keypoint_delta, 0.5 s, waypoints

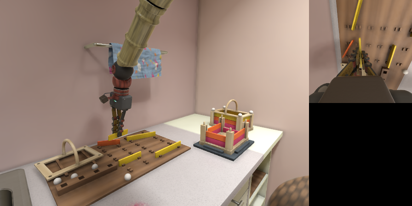R -165 258 691, -14 98 12, 74 19 -64, 5. Base. Camera 351, 0 18 98, 100 1 0

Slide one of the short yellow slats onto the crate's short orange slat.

R669437511507505461509500488 B500500500
